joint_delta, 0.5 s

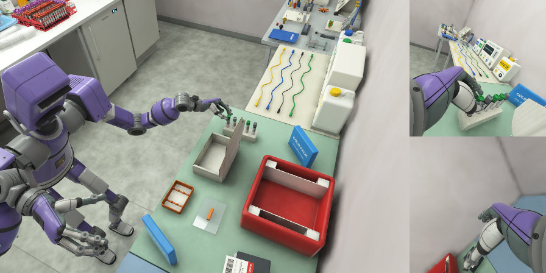R joints 113 57 -34 128 -130 93 -59, 529 -205 425, 72 58 -39, 65 -76 8, 96, tips 15 -12 123, 21 106 124, 4 106 125, -13 107 122. L joints 41 29 28 108 10 -63 85, 564 522 106, 88 -12 -47, -13 -99 0, 15, tips 16 -30 125, 24 -60 126, 6 -60 126, -10 -40 66. Torso joints 376. Base. Camera 840 -338 993, -27 59 -76, 91 42 0

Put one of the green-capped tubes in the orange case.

L500500500500500500500485t501485496i499508497m500507497r500500497 B500500500
